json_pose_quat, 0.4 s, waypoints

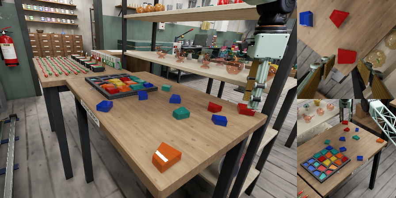R 1065 -435 859, 3 -4 -100, 84 55 0, 75. Camera 384 -637 1073, 58 72 -38, 80 -60 6
{"arm": {"position": [1.065, -0.435, 0.859], "rotation": [0.022, 0.476, 0.879, -0.011], "gripper": 0.075}}

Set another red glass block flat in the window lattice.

{"arm": {"position": [1.065, -0.435, 0.840], "rotation": [0.023, 0.476, 0.879, -0.011], "gripper": 0.070}}
